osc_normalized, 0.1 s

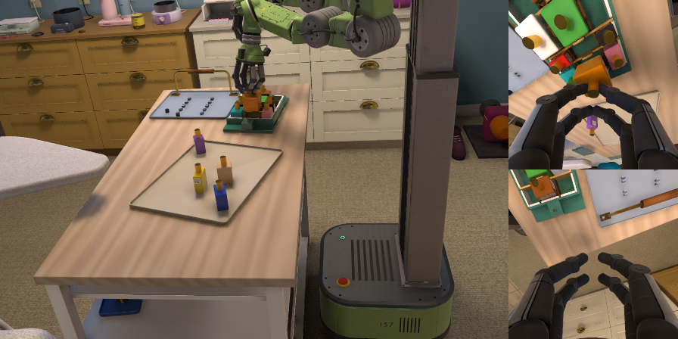R 483 -402 205, 0 0 -100, 94 -34 -1, 14, tips 18 -15 146, 18 15 147, -18 15 146, -18 -15 146. L 443 -60 131, 15 21 -97, -80 60 1, 11, tips 18 13 146, 18 -14 145, -18 -6 142, -18 5 142. Base. Camera 136 1559 768, 17 -85 -49, -99 -14 -9

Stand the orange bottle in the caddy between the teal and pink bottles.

[0.000, 0.000, 0.000, 0.000, 0.000, 0.000, 0.78, 0.000, 0.000, 0.000, 0.000, 0.000, 0.000, 0.000, 0.000, 0.000, 0.000, 0.000, 0.000, 0.003, 0.005, -0.038, 0.000, 0.000, 0.014, 1.00, 0.000, 0.000, 0.000, 0.000, 0.000, 0.000, 0.000, 0.000, 0.000, 0.000, 0.000, 0.000, 0.000, 0.000, 0.000]
